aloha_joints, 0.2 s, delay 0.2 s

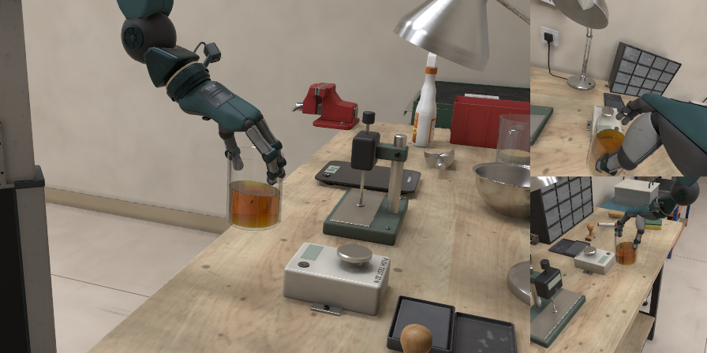R joints -41 64 111 -42 33, 453 386 1058, -3 41 -91, 96 27 9, 71, tips 15 3 125, 21 89 125, 3 89 125. Torso joints 982. Camera 1164 55 1285, -86 42 -29, 42 90 4
[-0.720, 1.113, 1.935, -0.734, 0.571, 0.74, 0.015, 0.003, 0.125, 0.021, 0.089, 0.125, 0.003, 0.089, 0.125, 0.982]

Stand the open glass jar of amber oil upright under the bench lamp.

[-0.820, 1.171, 1.683, -0.537, 0.568, 0.59, 0.018, 0.043, 0.118, 0.020, 0.065, 0.123, 0.004, 0.074, 0.123, 0.982]
